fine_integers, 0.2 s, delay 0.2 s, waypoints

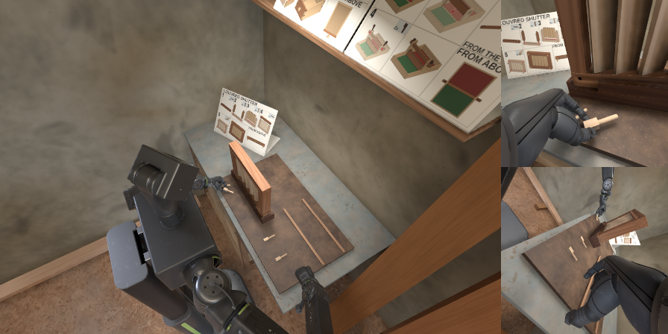R 402 -227 139, 34 -2 -94, -2 100 -3, 42, tips 12 2 105, 13 77 106, 5 36 62, -9 34 56, -18 33 50. L 312 405 43, 34 -41 -85, -77 -64 0, 3, tips 13 -27 105, 14 -48 105, 6 -37 53, -8 -34 48, -18 -34 43. Base. Camera 112 -436 1278, 25 57 -78, 89 -46 -5
40219,-22736,13877,-323,27960,-374,4235,1235,156,10467,1264,7653,10578,515,3649,6208,-867,3371,5567,-1769,3309,5002,31217,40530,4296,25475,-11910,7284,346,1259,-2678,10457,1376,-4842,10526,569,-3725,5321,-791,-3439,4781,-1792,-3449,4343,0,0,0

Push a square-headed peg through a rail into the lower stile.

40190,-22755,13887,-399,27976,-280,4246,1237,135,10463,1270,7634,10574,516,3643,6137,-871,3390,5527,-1740,3312,5018,31507,41732,6153,27256,-8799,7780,0,1363,-3382,10259,1371,-4298,10329,569,-3726,5436,-792,-3445,4761,-1798,-3468,4426,-3,40,5
